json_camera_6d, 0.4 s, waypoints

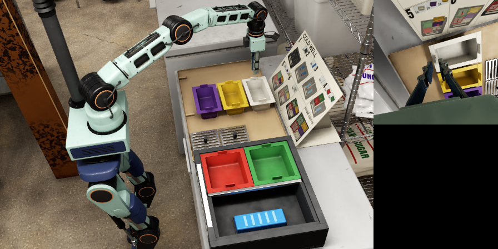R 302 -249 1859, 10 69 72, 12 71 -70, 20. Base. Camera 1316, -9 -69 -72
{"arm": {"position": [0.302, -0.249, 1.859], "rotation": [0.989, -0.151, 0.012, 0.116, 0.709, -0.695], "gripper": 0.020}, "base": [0.000, 0.000, 0.000]}

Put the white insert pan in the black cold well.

{"arm": {"position": [0.304, -0.218, 1.889], "rotation": [0.987, -0.158, 0.022, 0.128, 0.702, -0.701], "gripper": 0.020}, "base": [0.000, 0.000, 0.000]}
